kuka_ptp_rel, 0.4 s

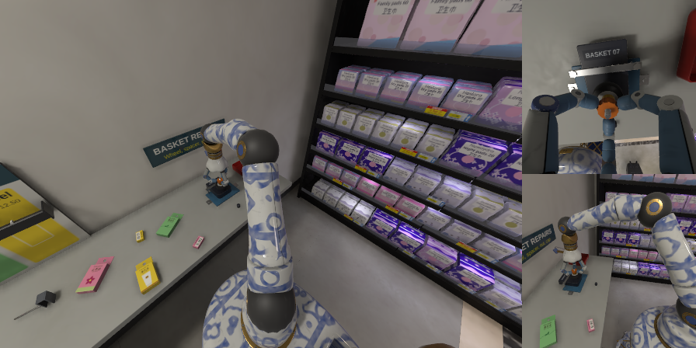R joints 43 38 33 81 -22 67 120, 552 -195 83, 1 -1 -100, -60 -80 0, 29, tips 0 -24 132, 18 11 132, -19 10 132. Torso joints 479. Base. Camera -1 92 652, 53 -53 -66, -71 -71 0

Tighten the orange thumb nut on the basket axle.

PTP_REL {A1 5.72, A2 3.19, A3 10.42, A4 -0.34, A5 -7.61, A6 2.42, A7 -44.36}
GRIP(35.7)
SET_thumb({thumb_x 0.0, thumb_y 1.0, thumb_z 0.6})
SET_index({index_x 0.9, index_y 0.4, index_z -0.3})
SET_torso({t1 -0.9})
